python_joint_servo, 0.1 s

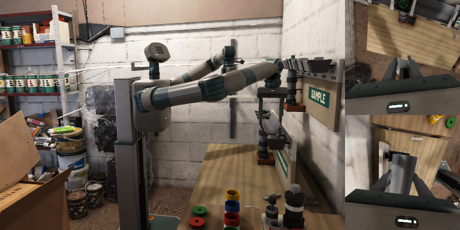R joints 102 35 -86 80 99 -102 -43, 683 -243 357, -1 1 -100, -100 1 1, 75. L joints 121 44 -90 114 -60 100 96, 482 208 446, 0 0 -100, 38 -92 0, 36. Torso joints 685. Base. Camera 516 -1573 640, -22 96 -18, 98 22 -3
right.servo_j([1.788, 0.613, -1.506, 1.399, 1.729, -1.789, -0.749])
right.gripper.move(0.075)
left.servo_j([2.116, 0.770, -1.569, 1.998, -1.055, 1.746, 1.667])
left.gripper.move(0.036)
torso.move(0.685)
base.move(0.000, 0.000, 0.000)

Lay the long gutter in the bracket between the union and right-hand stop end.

right.servo_j([1.768, 0.583, -1.510, 1.331, 1.695, -1.769, -0.793])
right.gripper.move(0.069)
left.servo_j([2.117, 0.771, -1.568, 2.000, -1.053, 1.745, 1.669])
